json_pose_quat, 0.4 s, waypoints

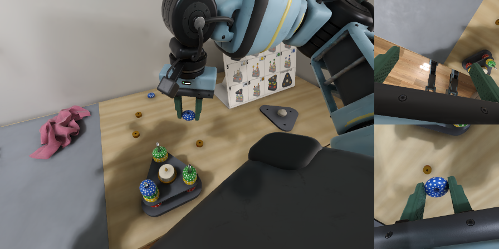R 416 -217 171, -1 -1 -100, 73 68 -1, 35. L 515 185 387, 0 0 -100, 0 -100 0, 110. Base. Head -38 48. Camera 205 -48 432, 53 -41 -75, -61 -79 0
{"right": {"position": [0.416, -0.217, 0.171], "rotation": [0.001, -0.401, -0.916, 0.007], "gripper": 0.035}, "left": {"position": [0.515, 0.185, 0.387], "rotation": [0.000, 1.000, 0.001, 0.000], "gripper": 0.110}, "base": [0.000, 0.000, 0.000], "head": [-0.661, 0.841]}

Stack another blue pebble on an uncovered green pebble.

{"right": {"position": [0.435, -0.136, 0.178], "rotation": [-0.001, -0.166, -0.986, 0.004], "gripper": 0.025}, "left": {"position": [0.515, 0.185, 0.388]}}
